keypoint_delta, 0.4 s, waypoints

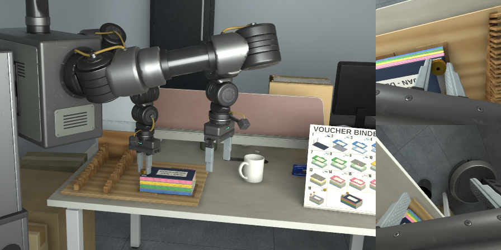R 105 495 1403, 0 100 0, -48 0 -88, 110. L -138 643 1711, 0 100 0, -83 0 56, 25. Base. Camera 1489, 1 27 96, 100 -3 0

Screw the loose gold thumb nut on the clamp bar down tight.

R499500500501499500501499500 L500499500492500507509500493 B500500500
